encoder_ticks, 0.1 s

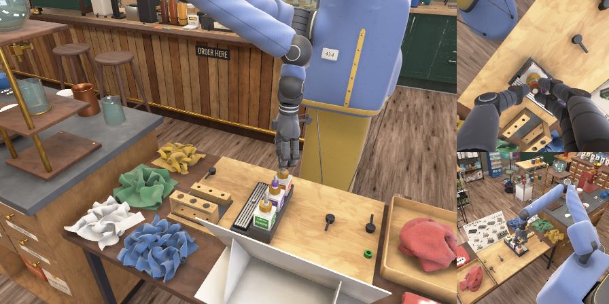R joints 116 28 -116 123 -66 9 143, 629 -70 180, 4 1 -100, 77 63 4, 10, tips 0 -17 176, 15 18 178, -15 14 178. Torso joints 645. Base. Camera 1486 165 803, -74 -38 -56, -45 89 -1
3362,2361,729,3448,1293,2149,3680,10,0,-17,176,15,18,178,-15,14,178,645,0,0,2048

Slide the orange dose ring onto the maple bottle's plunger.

3350,2359,722,3448,1300,2133,3681,1,0,-8,173,15,10,175,-15,9,175,645,0,0,2048
